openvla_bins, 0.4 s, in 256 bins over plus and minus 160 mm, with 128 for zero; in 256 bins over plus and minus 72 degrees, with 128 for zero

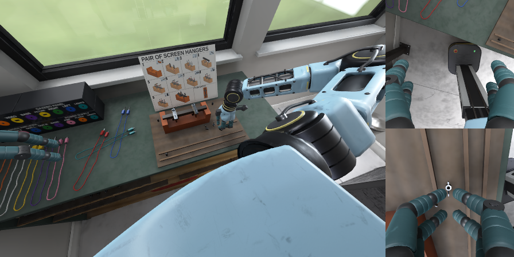R 155 -22 666, 0 52 85, 19 84 -51, 8, tips 18 -12 131, 19 12 131, -19 12 131, -19 -12 131. L -343 77 246, 0 52 85, 81 -50 31, 112, tips 19 66 131, 19 -66 131, -19 -66 131, -19 66 131. Base. Head -36 58. Camera 630, 0 -52 -85

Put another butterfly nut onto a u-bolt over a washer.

128 133 137 128 128 128 18 128 128 128 128 128 128 128 128 128 128 128 128 128 128 128 128 128 128 255 128 128 128 128 128 128 128 128 128 128 128 128 128 128 128 128 128
